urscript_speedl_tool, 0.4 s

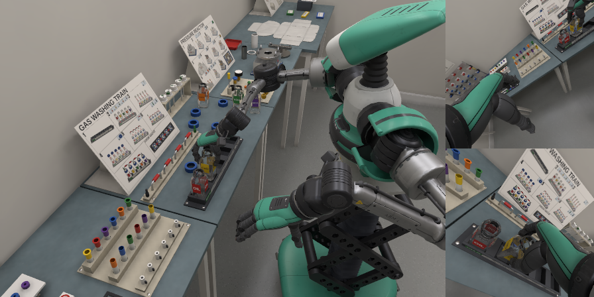R -66 804 957, 0 100 1, -94 -1 34, 44, tips 15 17 124, 23 76 125, 7 76 125, -10 43 56, -22 41 51. L 92 610 478, 1 100 0, 94 -1 -34, 96, tips 15 12 123, 21 -106 124, 4 -106 125, -13 -107 122, -28 -104 102. Base. Camera 908, -1 62 79, 100 2 0

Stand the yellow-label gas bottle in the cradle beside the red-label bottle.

speedl(in_tool([-0.001, 0.000, 0.055, 0.00, 0.00, 0.00]), a=5) # right
rq_move(177) # right
set_thumb([0.001, -0.008, 0.002]) # right
set_index([0.002, 0.004, 0.001]) # right
set_middle([-0.001, 0.004, 0.001]) # right
set_ring([0.000, 0.000, 0.000]) # right
set_little([0.000, 0.000, 0.000]) # right
speedl(in_tool([0.000, 0.000, 0.000, 0.00, 0.00, 0.00]), a=5) # left
rq_move(0) # left
set_thumb([0.000, 0.000, 0.000]) # left
set_index([0.000, 0.000, 0.000]) # left
set_middle([0.000, 0.000, 0.000]) # left
set_ring([0.000, 0.000, 0.000]) # left
set_little([0.000, 0.000, 0.000]) # left
set_base([0.000, 0.000, 0.000])
